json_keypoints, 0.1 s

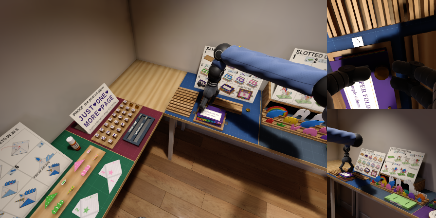R 843 -209 837, 0 0 -100, 83 -55 0, 34, tips 0 -29 158, 15 28 160, -15 27 160. Base. Camera 136 1 1588, 65 6 -75, 9 -100 0
{"arm": {"points": [843.1, -209.4, 957.5, 820.4, -194.4, 837.5, 865.5, -224.4, 837.5], "thumb": [0.0, -29.3, 158.5], "index": [15.2, 27.5, 159.7], "middle": [-15.2, 27.2, 160.2]}, "base": [0.0, 0.0, 0.000]}

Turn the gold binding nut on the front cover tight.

{"arm": {"points": [843.1, -209.0, 957.7, 820.2, -194.2, 837.7, 865.6, -223.6, 837.6], "thumb": [0.0, -29.3, 158.6], "index": [15.2, 27.8, 159.7], "middle": [-15.2, 27.4, 160.1]}, "base": [0.1, 0.0, 0.000]}
